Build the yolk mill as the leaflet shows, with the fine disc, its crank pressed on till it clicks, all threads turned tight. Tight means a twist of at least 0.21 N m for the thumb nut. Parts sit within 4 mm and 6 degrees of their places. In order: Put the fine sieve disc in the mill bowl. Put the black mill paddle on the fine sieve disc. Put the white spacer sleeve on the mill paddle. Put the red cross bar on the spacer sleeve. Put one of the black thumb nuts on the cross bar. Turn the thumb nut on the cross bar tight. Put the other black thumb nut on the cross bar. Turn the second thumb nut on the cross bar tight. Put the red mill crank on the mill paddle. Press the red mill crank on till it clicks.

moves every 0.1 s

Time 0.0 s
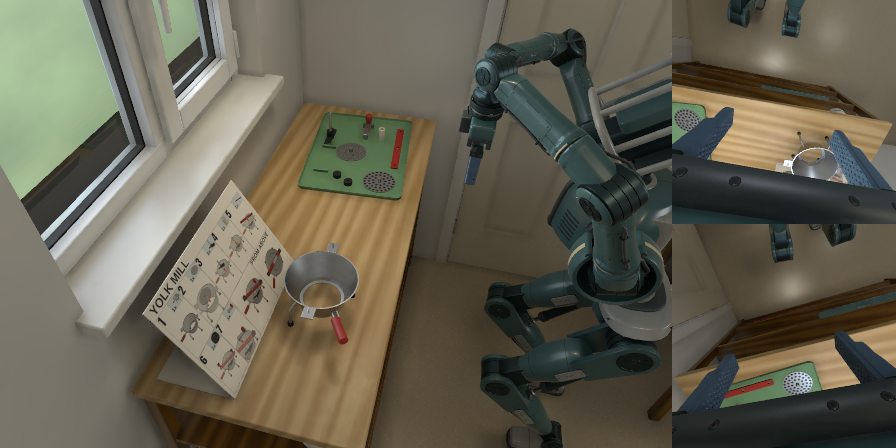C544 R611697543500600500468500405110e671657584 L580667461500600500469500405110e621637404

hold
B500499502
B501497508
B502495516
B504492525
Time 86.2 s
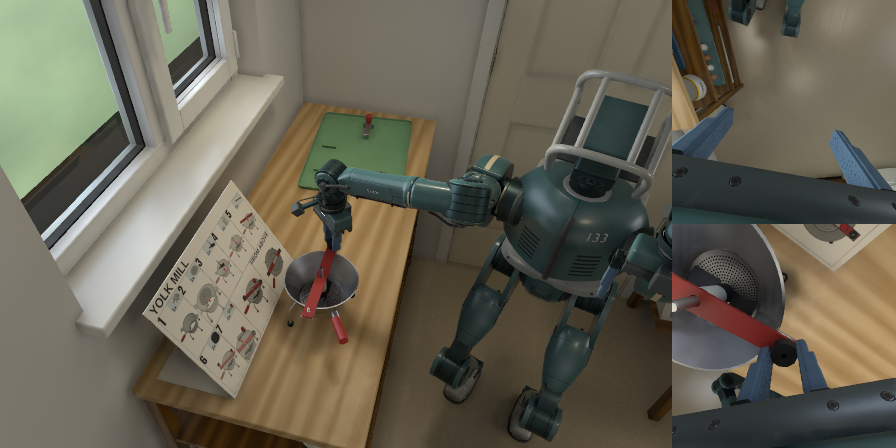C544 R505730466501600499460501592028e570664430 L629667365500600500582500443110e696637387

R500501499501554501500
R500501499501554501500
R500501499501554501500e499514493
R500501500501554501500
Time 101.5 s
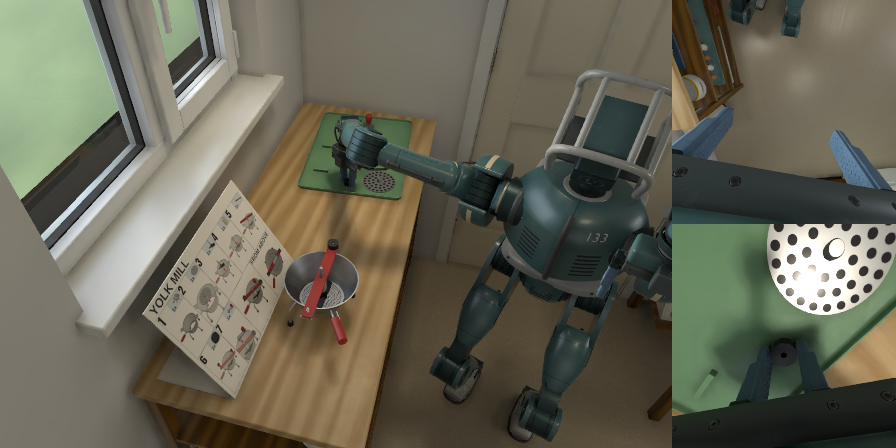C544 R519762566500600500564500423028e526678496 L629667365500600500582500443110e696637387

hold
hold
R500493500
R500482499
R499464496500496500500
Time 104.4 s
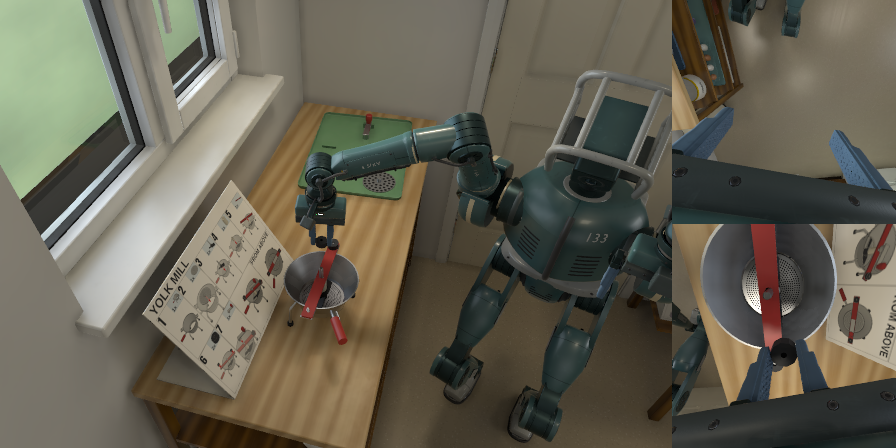C544 R498717453500600500400500501028e571643452 L629667365500600500582500443110e696637387

R491492449500449499500e495518477
R492492448500448499500e493520477
R492492449499448499500e492522479
R492492451499450500500e490521483
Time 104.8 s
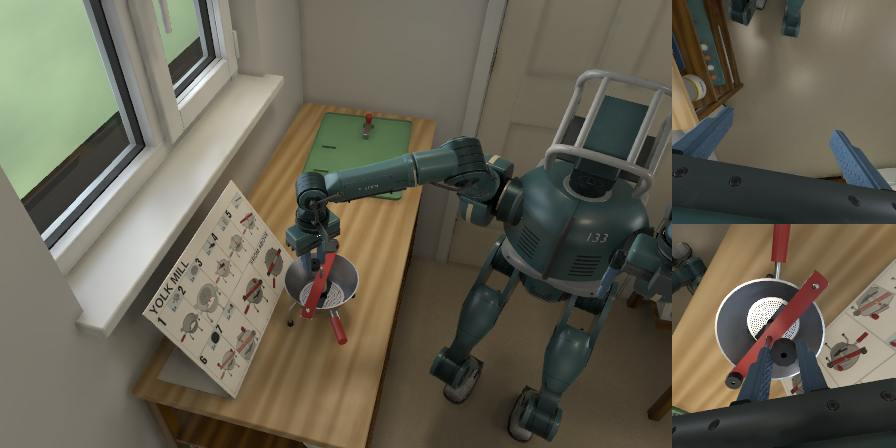C544 R494713432500600500425500433028e568651443 L629667365500600500582500443110e696637387

R493495455500453500500e486518490
R495503464500463500500e487514495
R496512475499474500500e490514493
R498516487499486500500e496512491
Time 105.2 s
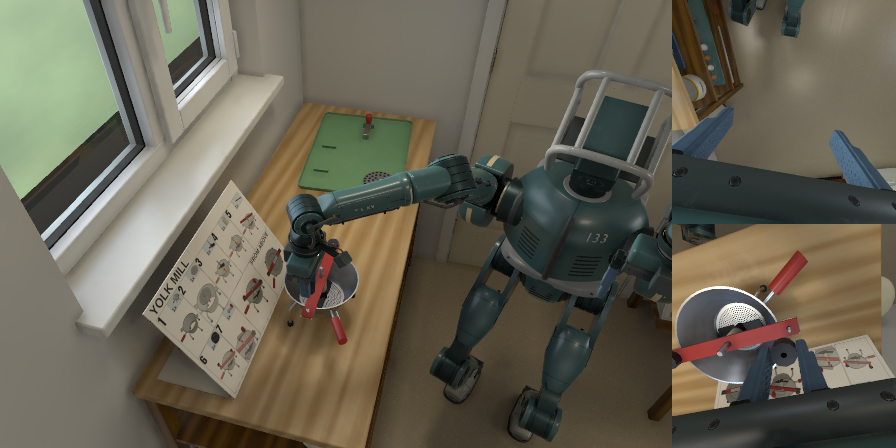C544 R491714417500600500471500404028e563658439 L629667365500600500582500443110e696637387

R499514496500495500500e500508492
R500508500
hold
hold
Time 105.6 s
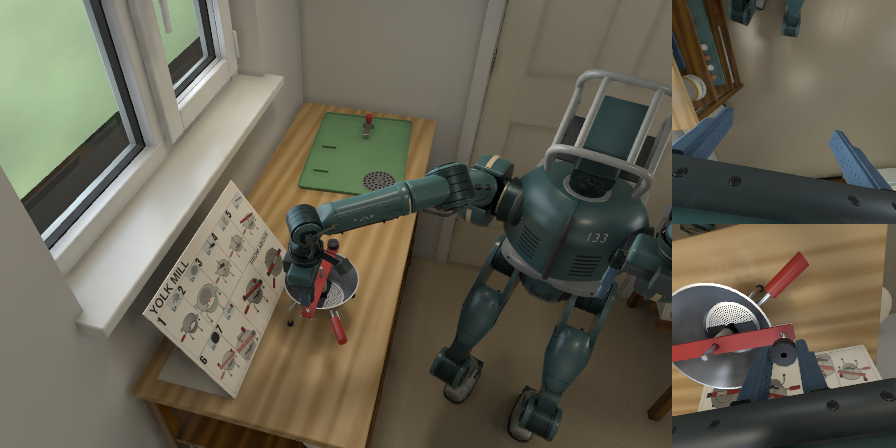C544 R491718416500600500476500403028e563660437 L629667365500600500582500443110e696637387

R500500500
R500501500
R499505500
R499510501
R499514501
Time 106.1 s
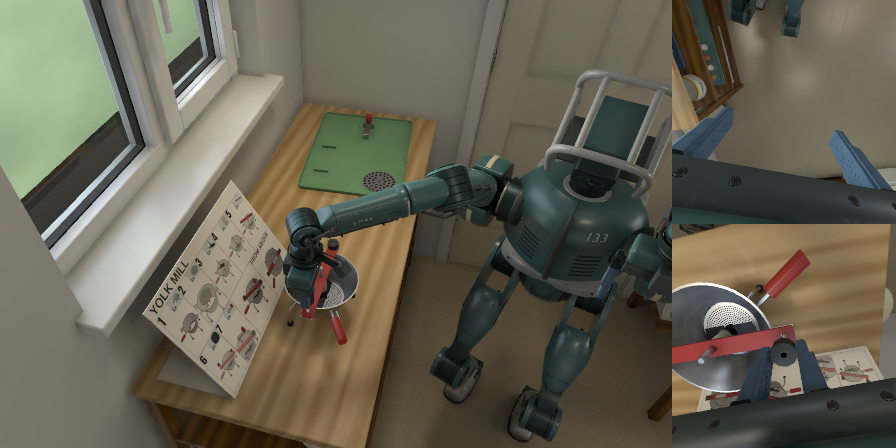C544 R491720416500600500475500403028e563661437 L629667365500600500582500443110e696637387

R499515500
R500514500
R500512501
R500510500
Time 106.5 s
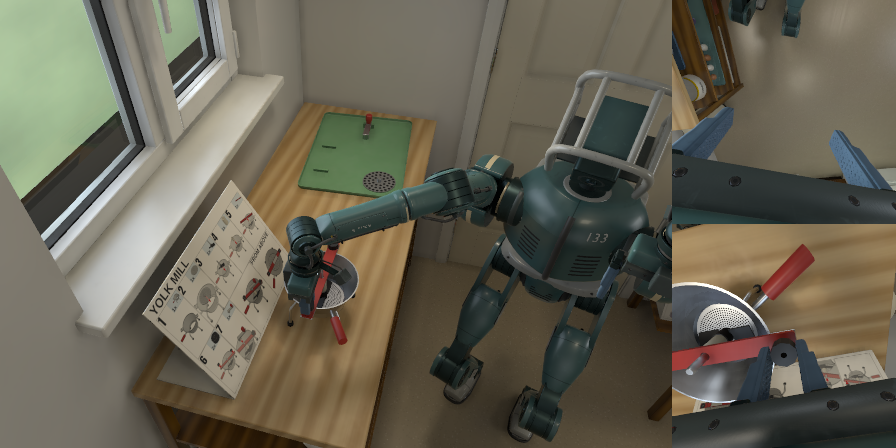C544 R490726416500600500475500403028e563663436 L629667365500600500582500443110e696637387

R500509500
R500507500
R500506500
hold
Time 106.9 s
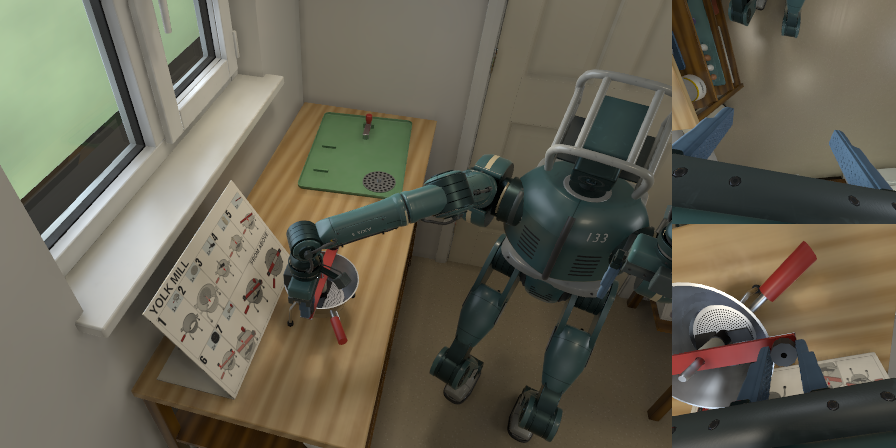C544 R490728416500600500475500403028e562663435 L629667365500600500582500443110e696637387

hold
hold
R500503500500512500500
R500503500500527500500
R500503500500541500500
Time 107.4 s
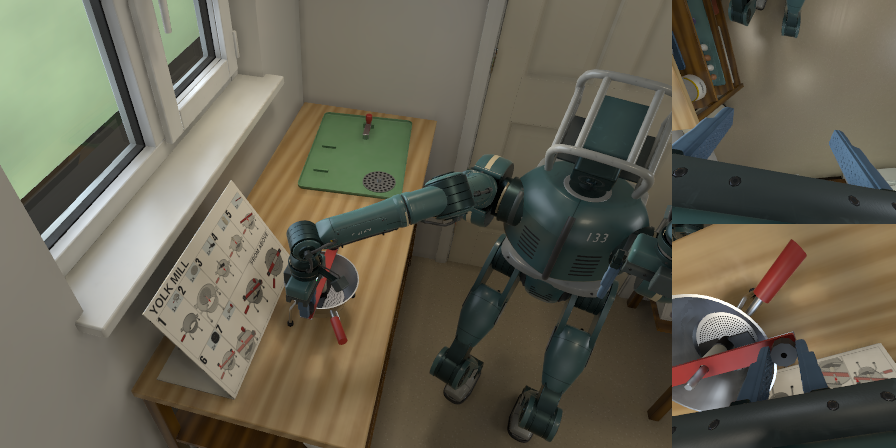C544 R490728416500600500459500409028e563664434 L629667365500600500582500443110e696637387

R500503500500549500500
R500503500500553500500
R500503500500555501500
R500503500500555501500
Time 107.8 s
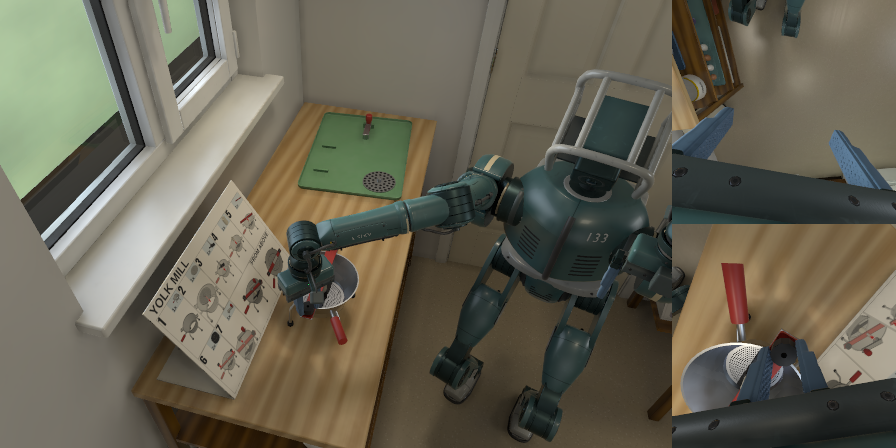C544 R490728416500600500413500450028e564668431 L629667365500600500582500443110e696637387

R500503500500555501500
R500503499500555501500
R500503499500554501500
R500503499500554501500
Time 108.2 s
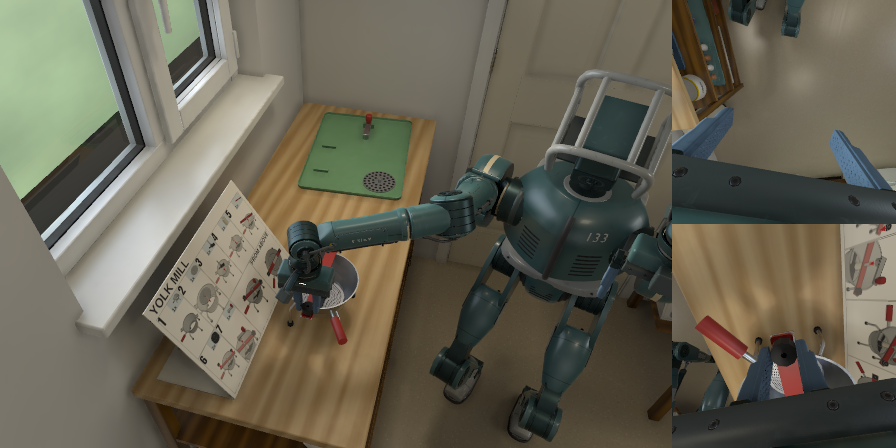C544 R490728416501600500406501534028e564672429 L629667365500600500582500443110e696637387

R500503499500554501500e503506496
R500503499500555501500
R500503499500555501500
R500503499500555501500
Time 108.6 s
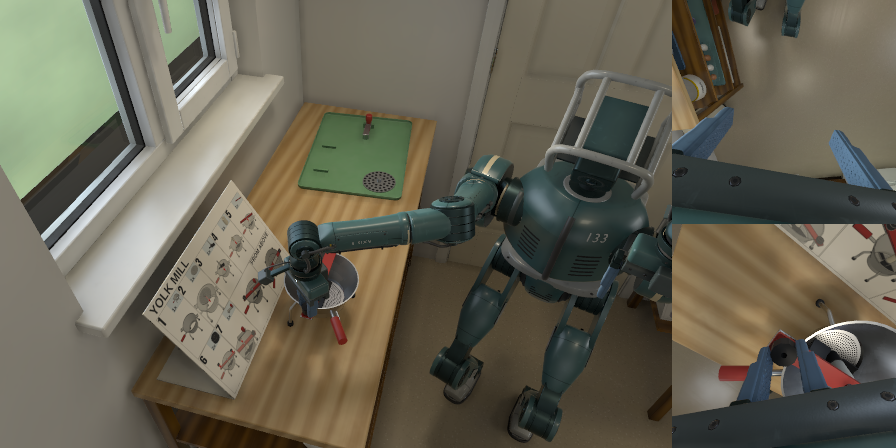C544 R490728416500600500456501590028e565674427 L629667365500600500582500443110e696637387

R500503499500555501500
R500504499500554500500
R500504499500554500500
R500504499500555500500
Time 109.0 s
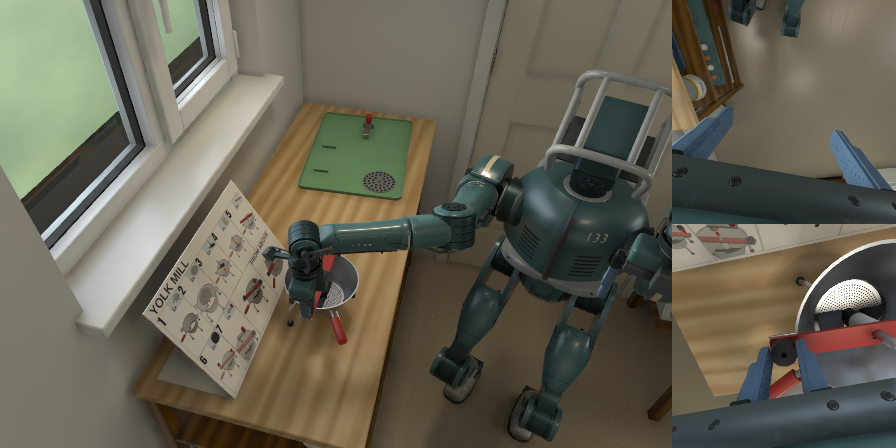C544 R490728416500600499531501595028e565677426 L629667365500600500582500443110e696637387

R500504499500555500500
R499504499500555500500e500505498
R499504499500554500500
R499504500500554500500
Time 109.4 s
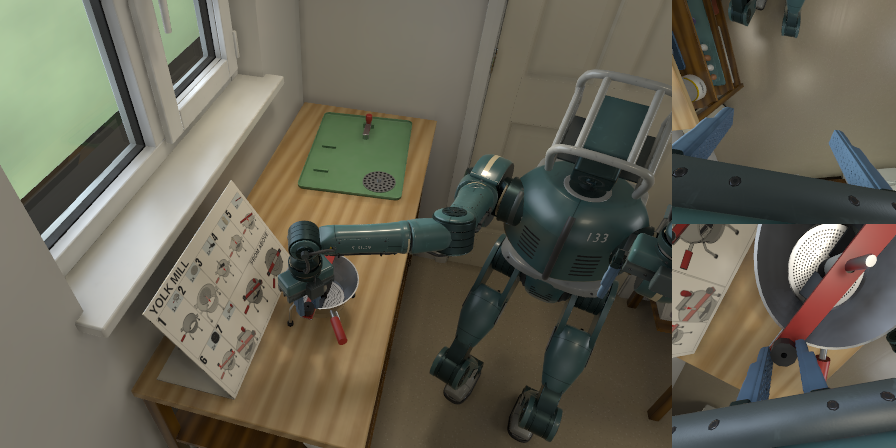C544 R490728416500600500589500546028e565679425 L629667365500600500582500443110e696637387

R499504500500554500500
R500504500500555500500
R500504500500554500500
R500504500500546500500
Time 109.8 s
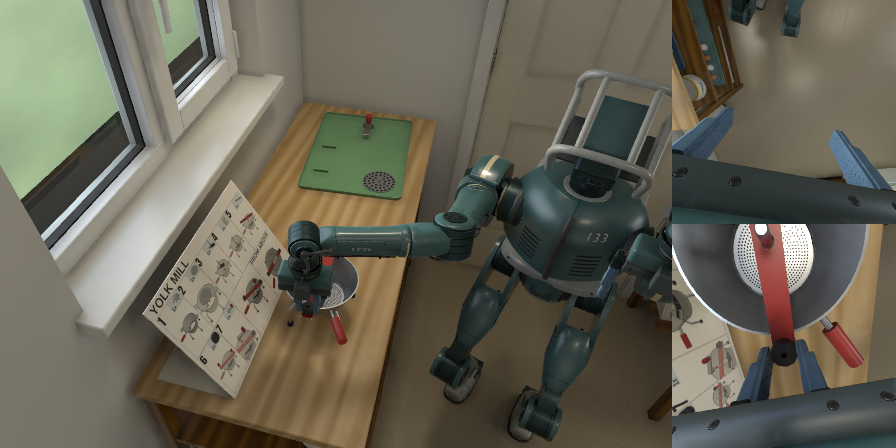C544 R490728416500600500596500471028e565682424 L629667365500600500582500443110e696637387

R500504500500536500510
R500504500500521500508
hold
hold
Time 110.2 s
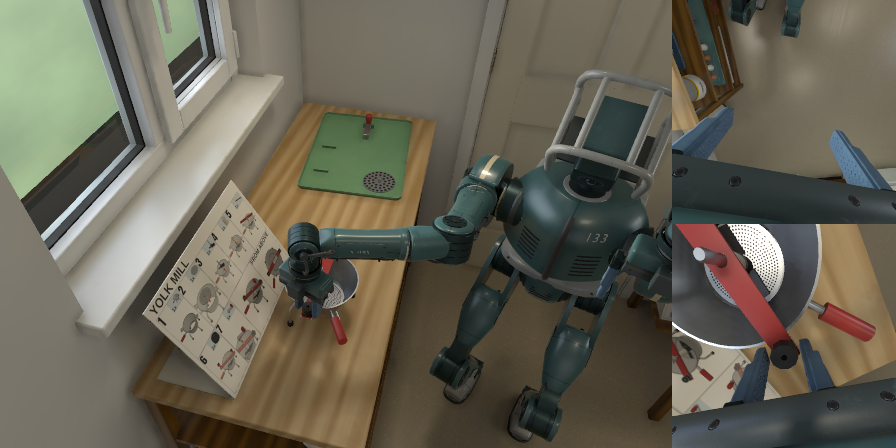C544 R490730416500600500581499442036e565684423 L629667365500600500582500443110e696637387

R500499500500498500500
R499500500500488500500
R500500500500474500500
R500500500500460500500e501493502
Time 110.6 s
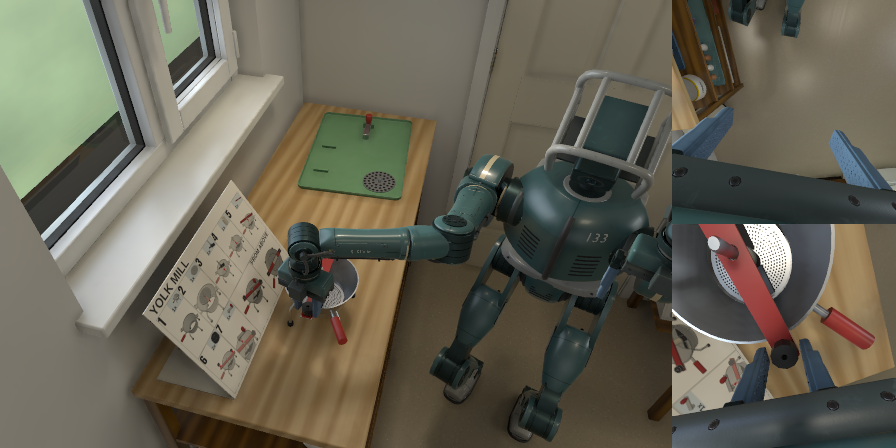C544 R490730416500600500590500457036e565683423 L629667365500600500582500443110e696637387

R500499500500451500500
R499499500500448500500
R500500500500447500500
R500500500500446500500
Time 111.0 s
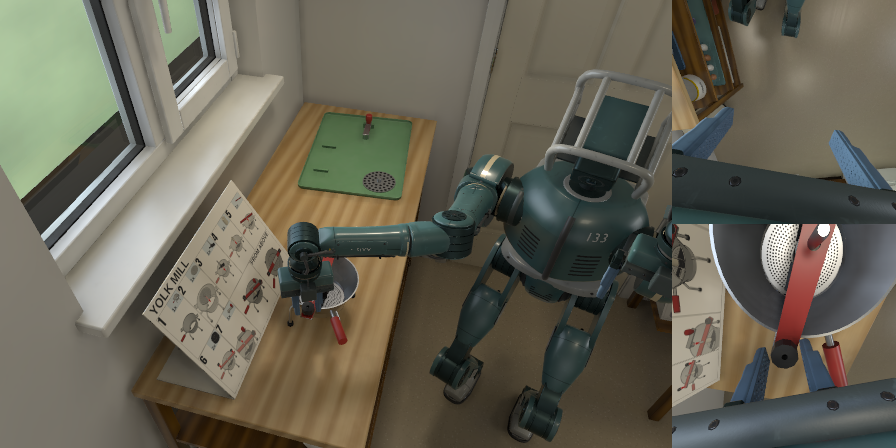C544 R490729416500600500596500527036e565681424 L629667365500600500582500443110e696637387

R500499500500446500500
R500500500500446500500
R500500500500446500500e501492503
R500500500500446500500
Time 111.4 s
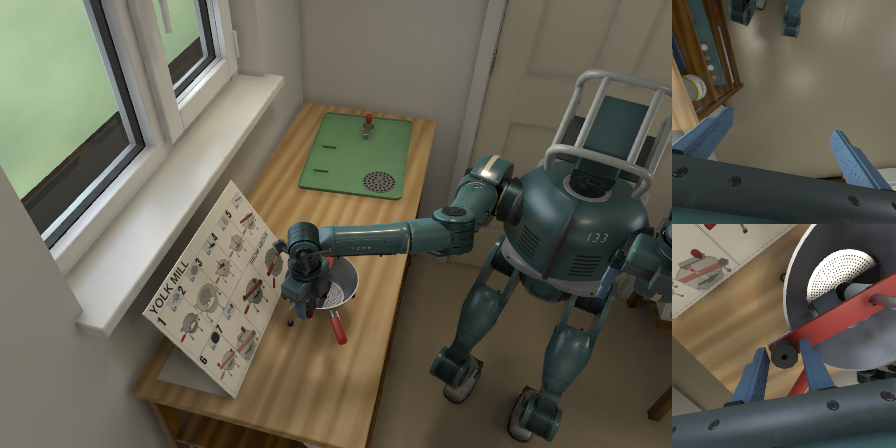C544 R490729416500600500549500587036e565678425 L629667365500600500582500443110e696637387

R500499500500446500500
R500500500500446500500
R500499500500447500500
R500500500500447500500e500491505
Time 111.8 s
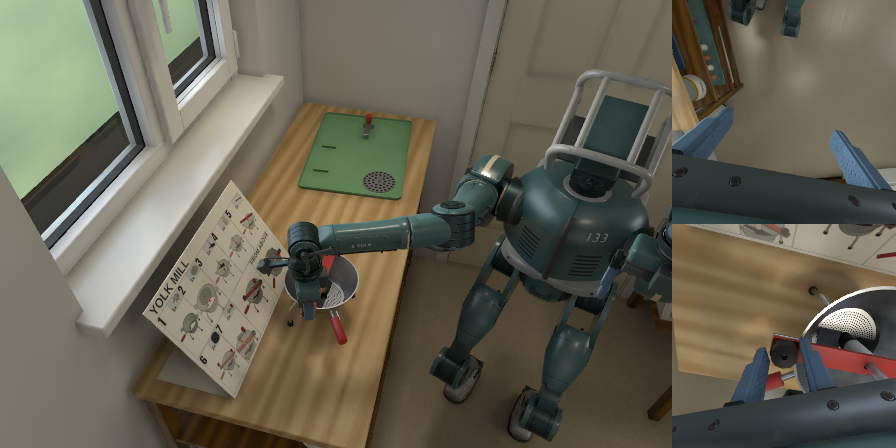C544 R490729416500600500475500597036e565676426 L629667365500600500582500443110e696637387

R500500500500446500500
R500499500500446500500
R500499500500446500500
R500500500500446500500
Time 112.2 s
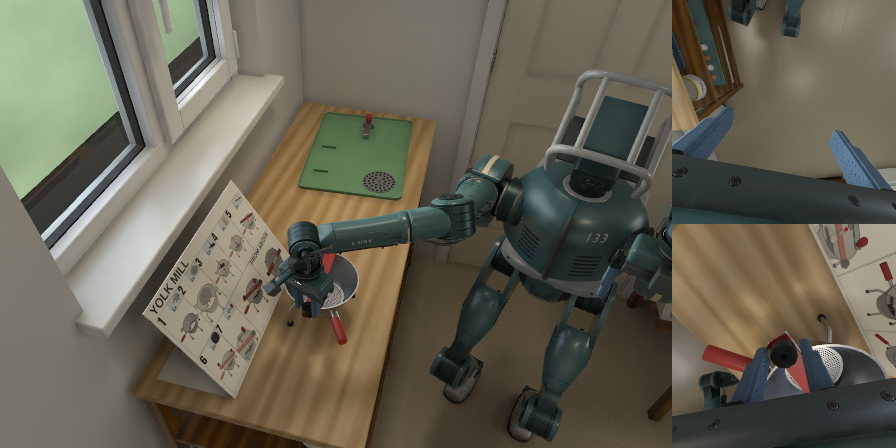C544 R490729416500600500414500552036e565672428 L629667365500600500582500443110e696637387

R500500500500446500500
R500500500500447500500
R500499500500447500500e498490507
R500500500501446500500
